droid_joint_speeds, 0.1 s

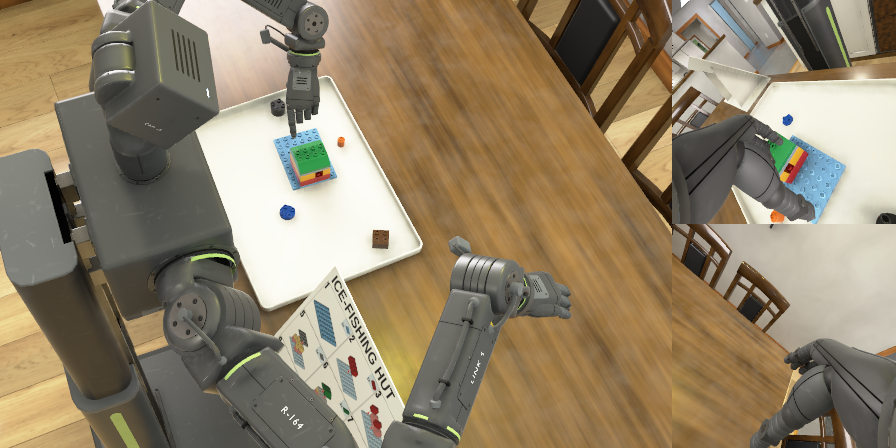R joints 123 74 -112 121 75 -69 50, 490 -296 1196, 0 0 -100, 100 0 0, 81, tips 13 -10 103, 18 89 104, 3 90 105, -11 90 102, -24 88 86. L joints 73 64 -116 82 131 -59 -119, 382 344 864, -1 2 -100, 40 92 1, 51, tips 12 5 104, 13 -82 105, 6 -36 62, -8 -33 55, -18 -33 50. Torso joints 837. Base. Camera 21 -676 2377, 20 44 -88, 93 -36 3

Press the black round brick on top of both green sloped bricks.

[0.00, 0.00, 0.00, -0.01, 0.00, 0.00, 0.00, 0.00, 0.000, 0.000, 0.000, 0.000, 0.000, 0.000, 0.000, 0.000, 0.000, 0.000, 0.000, 0.000, 0.000, 0.000, 0.000, 0.12, 0.20, -0.22, 0.07, 0.32, 0.38, 0.27, 0.36, 0.000, 0.000, 0.000, 0.000, 0.000, 0.000, 0.000, 0.000, 0.000, 0.000, 0.000, 0.000, 0.000, 0.000, 0.000, -0.002, 0.000, 0.000, 0.00]
